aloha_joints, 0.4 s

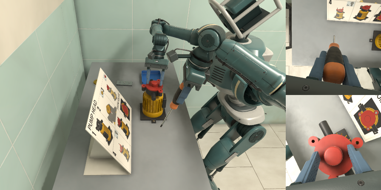R joints 90 48 -80 127 -90 74 16, 381 -77 197, 17 38 -91, 90 -43 -1, 56. L joints 145 64 -109 108 -64 98 26, 397 291 383, 26 -9 -96, -33 -94 0, 29. Torso joints 323. Base. Camera 644 824 808, -18 -78 -59, -98 20 3
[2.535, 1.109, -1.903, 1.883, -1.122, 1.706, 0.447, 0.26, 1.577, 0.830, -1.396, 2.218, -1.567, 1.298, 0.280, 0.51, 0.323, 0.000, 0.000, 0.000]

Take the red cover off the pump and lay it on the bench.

[2.536, 1.108, -1.903, 1.883, -1.122, 1.706, 0.447, 0.00, 1.570, 0.834, -1.394, 2.218, -1.568, 1.289, 0.274, 0.06, 0.323, 0.000, 0.000, 0.000]
